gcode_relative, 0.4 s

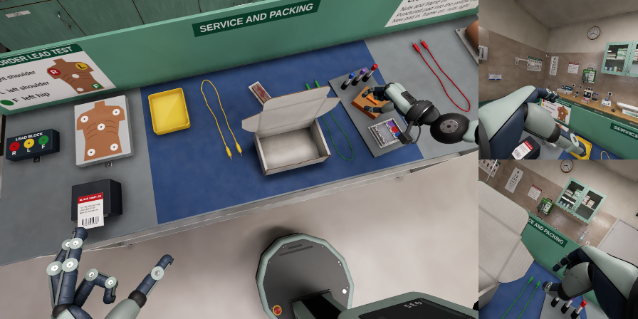R 612 -168 194, 42 39 -82, 88 5 48, 14, tips 13 20 104, 13 56 105, 5 37 62, -8 34 55. L 362 401 497, 83 -36 -42, -50 -82 -29, 81, tips 13 11 103, 20 -89 104, 5 -89 105, -8 -33 56. Base. Camera 350 261 779, 29 -5 -95, -24 -97 -2

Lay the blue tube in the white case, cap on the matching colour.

T1 G91 G1 X44.9 Y-42.7 Z-41.9 A-29.2 B-0.9 C7.1 S15.4
T1 M100 (index) -0.5 3.6 0.4
T2 G91 G1 X0.4 Y0.1 Z-0.1
